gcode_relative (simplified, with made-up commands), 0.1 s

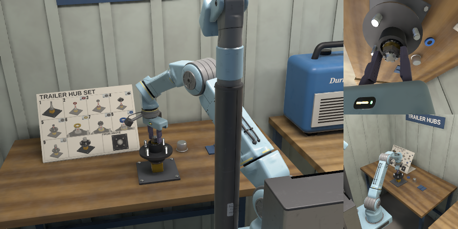R 600 280 154, 0 -1 -100, 84 54 0, 39. Base. Camera -688 385 791, 91 -13 -39, -16 -99 -4

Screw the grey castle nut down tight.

G91 G1 X-2.9 Y2.2 Z0.2 A0.0 B-0.1 C10.9 S39.1
